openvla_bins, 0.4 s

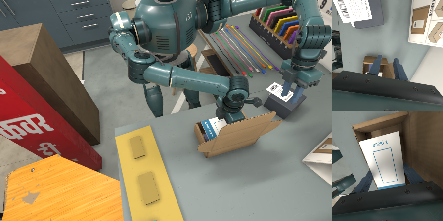R 230 55 701, 8 58 81, 27 77 -57, 83. L 440 -51 633, 13 74 66, 25 62 -74, 33. Base. Camera 724, -7 -58 -81

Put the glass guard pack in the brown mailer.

139 162 169 127 129 130 187 128 128 128 128 128 128 76 128 128 128
